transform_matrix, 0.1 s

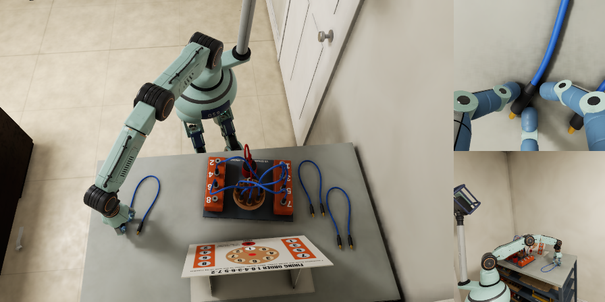R 406 -544 15, -1 0 -100, 76 65 0, 24, tips 0 -20 147, 17 11 147, -17 10 147. Base. Camera 907 -359 1213, -44 21 -87, 44 90 0
matrix: -0.651 0.759 -0.008 0.406 0.759 0.651 0.003 -0.544 0.007 -0.004 -1.000 0.015; gripper: 0.024; thumb: 0.000 -0.020 0.147; index: 0.017 0.011 0.147; middle: -0.017 0.010 0.147
base: 0.000 0.000 0.000

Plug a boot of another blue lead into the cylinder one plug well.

matrix: -0.651 0.759 -0.012 0.406 0.759 0.651 0.009 -0.543 0.015 -0.004 -1.000 0.006; gripper: 0.014; thumb: 0.000 -0.014 0.147; index: 0.012 0.007 0.147; middle: -0.013 0.007 0.147
